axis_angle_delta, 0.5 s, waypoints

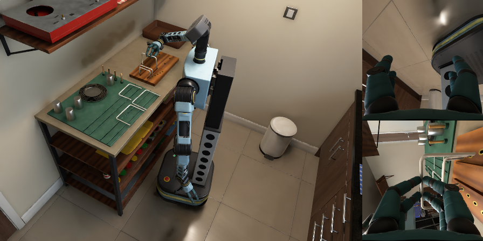R 455 -390 1013, 23 96 -18, -11 -15 -98, 1, tips 18 -9 131, 19 8 131, -19 8 131, -19 -9 130. L -63 327 481, -31 -5 -95, 70 -68 -19, 112, tips 19 66 131, 19 -66 131, -19 -66 131, -19 66 131. Base. Camera -61 1267 2128, 9 -69 -72, -97 -23 10

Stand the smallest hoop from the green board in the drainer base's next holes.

right position: 0.2 1.3 -3.5; rotation: 0.47 -0.58 0.66 2.4; gripper: 0.0; thumb: 0.0 0.9 -0.4; index: 0.0 -1.6 -0.8; middle: 0.0 -1.6 -0.8; ring: 0.0 1.7 -0.8
left position: 0.0 0.0 0.0
base: 0.0 0.0 0.0
